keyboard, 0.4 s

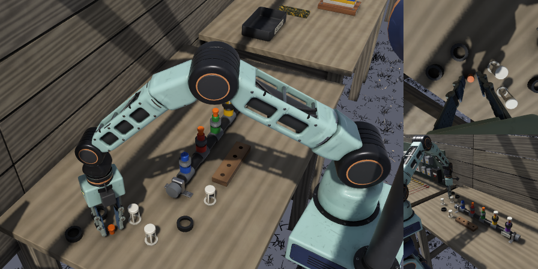R -252 971 763, 0 100 0, 88 0 48, 35. Base. Camera 1004, -1 65 76, 100 1 0

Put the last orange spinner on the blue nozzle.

> f2 x17
